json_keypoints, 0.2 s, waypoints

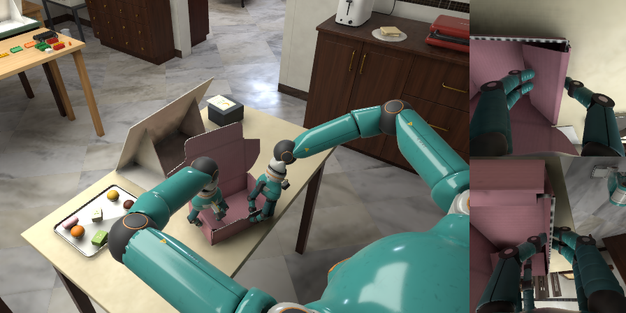R 523 -14 50, -2 43 -90, -100 -6 -1, 0, tips 0 -7 144, 12 6 146, -12 6 146. L 580 116 57, 13 -8 -99, 1 100 -7, 43, tips 0 31 145, 12 -28 146, -12 -31 146. Base. Camera -60 413 897, 65 -40 -64, -51 -86 1
{"right": {"points": [525.9, -65.4, 158.0, 533.4, -13.2, 49.7, 513.4, -14.5, 49.6], "thumb": [0.0, -7.0, 144.3], "index": [11.5, 6.5, 145.8], "middle": [-11.5, 6.2, 146.2]}, "left": {"points": [564.4, 125.6, 175.9, 580.6, 148.0, 54.9, 579.7, 84.9, 59.7], "thumb": [0.0, 30.6, 145.1], "index": [11.5, -28.2, 145.7], "middle": [-11.5, -31.2, 146.5]}, "base": [0.0, 0.0, 0.000]}

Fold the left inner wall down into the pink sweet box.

{"right": {"points": [525.2, -65.8, 154.4, 532.6, -12.9, 46.5, 512.6, -14.2, 46.3], "thumb": [0.0, 21.0, 126.3], "index": [11.5, -16.7, 133.6], "middle": [-11.5, -18.9, 131.2]}, "left": {"points": [552.6, 133.0, 147.2, 579.6, 149.7, 28.7, 578.5, 98.4, 32.4], "thumb": [0.0, 24.6, 144.1], "index": [11.5, -21.8, 145.7], "middle": [-11.5, -26.9, 146.3]}, "base": [-0.1, 0.2, 0.000]}
